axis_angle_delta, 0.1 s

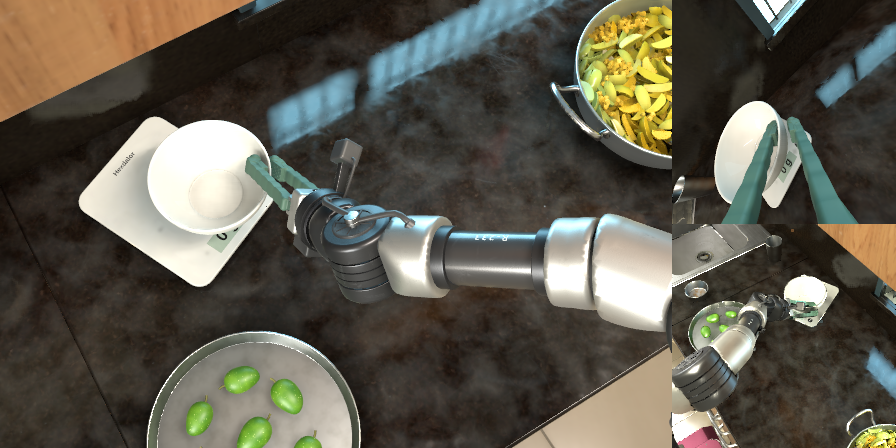R 771 40 1012, 79 5 -61, -30 -85 -44, 10. Camera 340 198 1948, 32 -19 -93, -51 -86 0

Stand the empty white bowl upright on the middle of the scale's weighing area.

position: 3.9 3.1 -0.4; rotation: 0.09 -0.17 0.98 2.1; gripper: 0.0
